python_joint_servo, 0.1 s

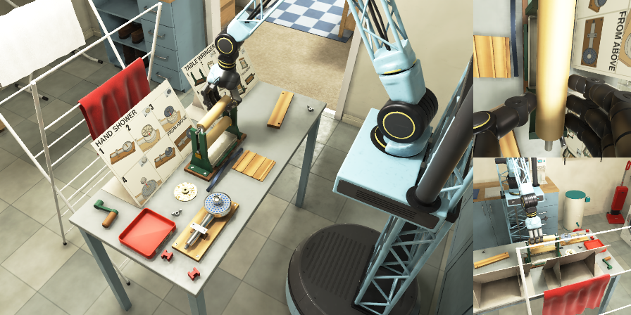R joints 8 29 12 113 -7 30 7, 693 23 228, 14 4 -99, 99 -1 14, 36, tips 0 -32 175, 30 28 178, 0 28 178, -30 27 178. Torso joints 583. Camera 64 1009 1160, 34 -60 -73, -87 -49 0
arm.servo_j([0.147, 0.510, 0.205, 1.980, -0.117, 0.525, 0.131])
arm.gripper.move(0.036)
arm.move_thumb(0.000, -0.032, 0.175)
arm.move_index(0.030, 0.028, 0.178)
arm.move_middle(0.000, 0.028, 0.178)
arm.move_ring(-0.030, 0.027, 0.178)
torso.move(0.583)

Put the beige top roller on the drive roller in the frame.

arm.servo_j([0.142, 0.517, 0.202, 1.980, -0.119, 0.518, 0.135])
arm.gripper.move(0.021)
arm.move_thumb(0.000, -0.009, 0.167)
arm.move_index(0.030, 0.015, 0.174)
arm.move_middle(0.000, 0.015, 0.175)
arm.move_ring(-0.030, 0.015, 0.175)
